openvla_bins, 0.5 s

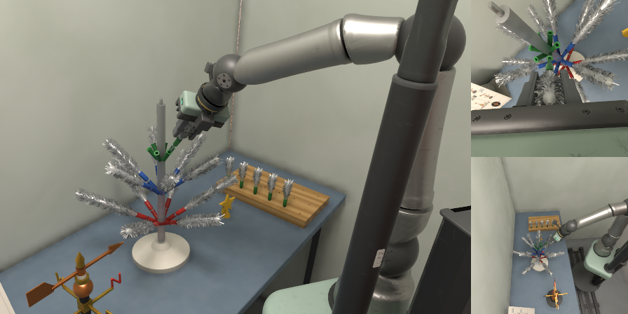R -123 -58 976, -52 50 69, 84 15 52, 30. Base. Camera 787, 8 -89 -45

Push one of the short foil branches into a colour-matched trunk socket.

121 135 138 128 128 128 64 128 128 128
